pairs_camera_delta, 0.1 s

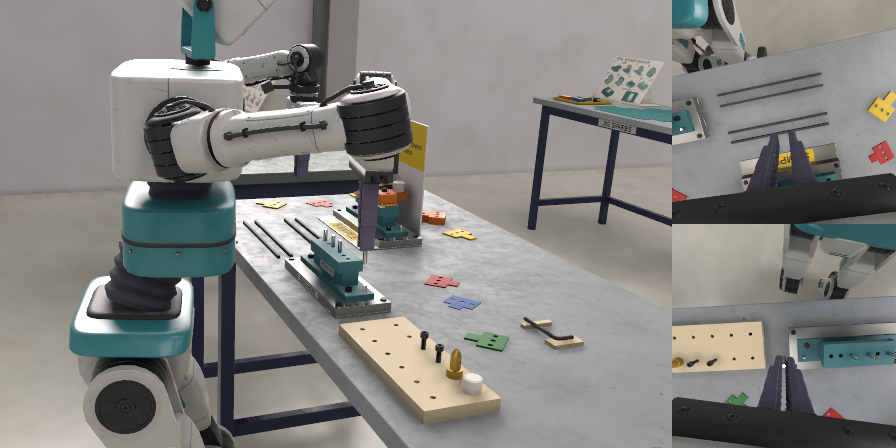R 52 31 1352, -4 96 27, -18 -27 94, 7. L -81 -120 1818, -5 96 28, -32 -28 90, 17. Base. Camera 546, 5 -96 -28

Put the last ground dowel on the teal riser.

R: position x=-14 y=-21 z=+49 rotation rx=+0.8 ry=-6.6 rz=-1.8 grip=-7 | L: position x=+0 y=+0 z=+0 rotation rx=-0.1 ry=+0.0 rz=+0.0 | base forward=+0 left=+0 turn_left=+0.0
